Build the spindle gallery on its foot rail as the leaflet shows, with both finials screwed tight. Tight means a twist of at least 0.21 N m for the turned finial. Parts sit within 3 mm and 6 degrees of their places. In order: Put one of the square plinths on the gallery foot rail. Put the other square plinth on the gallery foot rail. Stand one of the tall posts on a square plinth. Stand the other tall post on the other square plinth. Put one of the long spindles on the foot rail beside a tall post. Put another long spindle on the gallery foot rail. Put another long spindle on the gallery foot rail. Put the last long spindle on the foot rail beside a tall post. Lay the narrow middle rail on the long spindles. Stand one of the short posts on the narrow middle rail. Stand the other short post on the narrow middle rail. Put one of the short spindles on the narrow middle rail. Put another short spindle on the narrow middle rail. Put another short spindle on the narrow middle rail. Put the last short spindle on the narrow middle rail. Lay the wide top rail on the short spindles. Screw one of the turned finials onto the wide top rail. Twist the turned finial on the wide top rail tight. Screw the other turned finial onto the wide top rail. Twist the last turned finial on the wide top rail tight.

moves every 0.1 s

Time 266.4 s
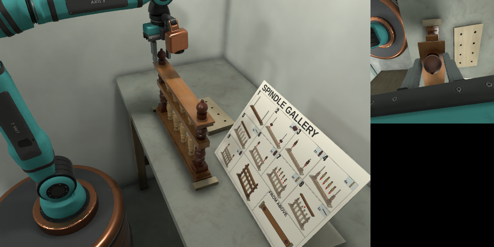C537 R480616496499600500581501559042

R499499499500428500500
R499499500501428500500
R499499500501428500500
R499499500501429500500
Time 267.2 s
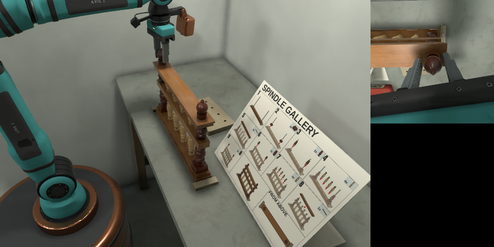C537 R480616496500600500437500578042

R499499500500428500500
R499499500500428500500
R499499500501428500500
R499499499501429500500
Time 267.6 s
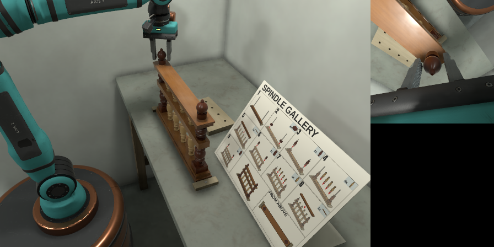C537 R480616496500600500400500508042

R499499499500429500500
R499498499500428500500
R499498500500428500500
R500499500500428501500
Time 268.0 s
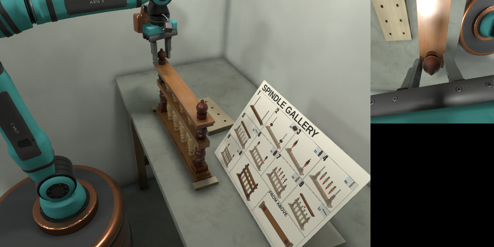C537 R480616496501600500426501433042

R500499500500428501500
R500499500500428500500
R499499499500429500500
R498499499500443500500
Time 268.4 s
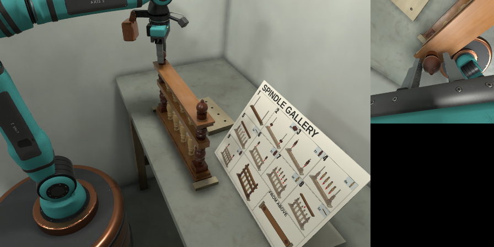C537 R480616496500600500497500400042

R499499499499464500500
R499499500
hold
R499499500500499500500
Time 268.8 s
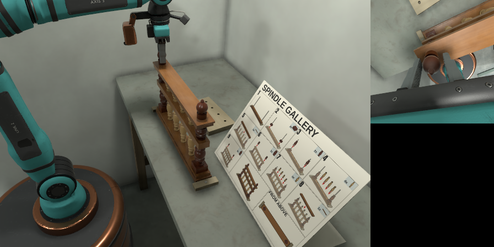C537 R480616496500600500519500402042

hold
R499499499500500500460
R499499499500500500460
R499499499500500500466
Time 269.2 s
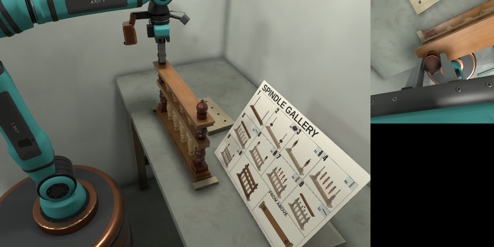C537 R480616496500600500519500402031

hold
R499499498500505500500
R499499498500525500500
R499499498500547500500
R499499498500563500500
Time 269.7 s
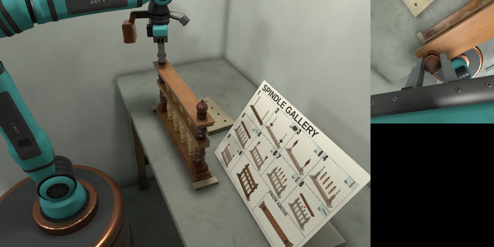C537 R480616496500600500497500400031

R499499498500569500500
R499499498500571500500
R499499498500572500500
R499499498500573500500
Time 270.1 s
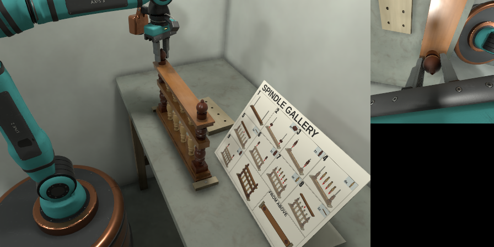C537 R480616496500600500428500431031

R499499498500573500500
R499499498499573500500
R499499498499572500500
R499499498499572500500
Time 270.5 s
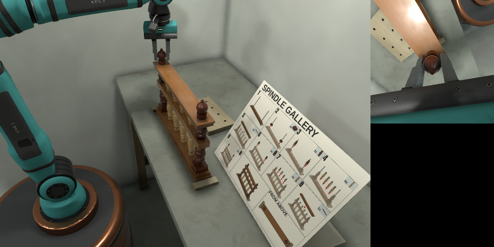C537 R480616496500600500400500505031

R499499498500573499500
R499499498500573499500
R499499498500573499500
R499499498499573499500
